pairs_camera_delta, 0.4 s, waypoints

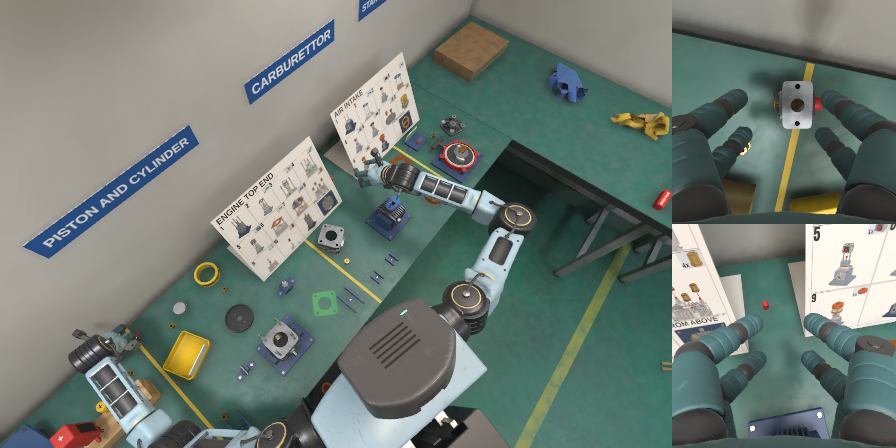R 98 -182 1173, -47 -22 85, 77 -57 28, 32, tips 19 -24 131, 19 24 131, -19 24 131, -19 -24 131. L -649 363 1010, -31 24 92, 50 -78 38, 58, tips 19 37 131, 19 -37 131, -19 -37 131, -19 37 131. Base. Camera 1144, 0 -44 -90

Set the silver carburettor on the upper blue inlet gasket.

R: position x=+0 y=+2 z=+1 rotation rx=+0.2 ry=-0.4 rz=-0.4 grip=+1 thumb thumb_x=+0 thumb_y=+0 thumb_z=+0 index index_x=+0 index_y=+1 index_z=+0 middle middle_x=+0 middle_y=+0 middle_z=+0 ring ring_x=+0 ring_y=+0 ring_z=+0 | L: position x=+3 y=+0 z=+36 rotation rx=-0.6 ry=-0.5 rz=-0.7 grip=+1 index index_x=+0 index_y=+0 index_z=+0 middle middle_x=+0 middle_y=+0 middle_z=+0 ring ring_x=+0 ring_y=+0 ring_z=+0 | base forward=+0 left=+0 turn_left=+0.0
